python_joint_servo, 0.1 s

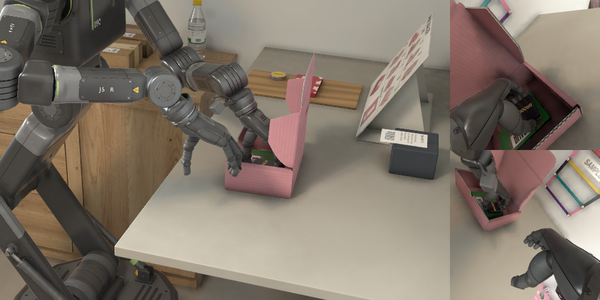R joints 69 75 -80 112 75 -46 11, 447 -309 971, 0 0 -100, 88 48 0, 80, tips 15 -1 124, 21 94 126, 4 94 126, -12 95 122, -28 95 107. L joints 38 -8 -47 77 -1 -79 40, 514 -89 875, 0 0 -100, -99 15 0, 51, tips 15 -13 124, 21 -79 125, 5 -79 125, -12 -79 122, -27 -76 109. Torso joints 362. Base. Camera 820 -1547 1680, -24 86 -46, 96 28 4
right.servo_j([1.211, 1.307, -1.392, 1.948, 1.301, -0.806, 0.194])
right.gripper.move(0.080)
right.move_thumb(0.015, -0.001, 0.124)
right.move_index(0.021, 0.094, 0.126)
right.move_middle(0.004, 0.094, 0.126)
right.move_ring(-0.012, 0.095, 0.122)
right.move_little(-0.028, 0.095, 0.107)
left.servo_j([0.662, -0.133, -0.820, 1.345, -0.018, -1.387, 0.705])
left.gripper.move(0.051)
left.move_thumb(0.015, -0.013, 0.124)
left.move_index(0.021, -0.079, 0.125)
left.move_middle(0.005, -0.079, 0.125)
left.move_ring(-0.012, -0.079, 0.122)
left.move_little(-0.027, -0.076, 0.109)
torso.move(0.362)
base.move(0.000, 0.000, 0.000)

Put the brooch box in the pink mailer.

right.gripper.move(0.079)
right.move_thumb(0.015, 0.000, 0.124)
right.move_middle(0.005, 0.094, 0.125)
right.move_ring(-0.012, 0.094, 0.122)
left.servo_j([0.661, -0.132, -0.820, 1.342, -0.017, -1.387, 0.704])
left.gripper.move(0.052)
left.move_index(0.021, -0.080, 0.125)
left.move_middle(0.005, -0.080, 0.125)
left.move_ring(-0.012, -0.081, 0.122)
left.move_little(-0.027, -0.078, 0.109)
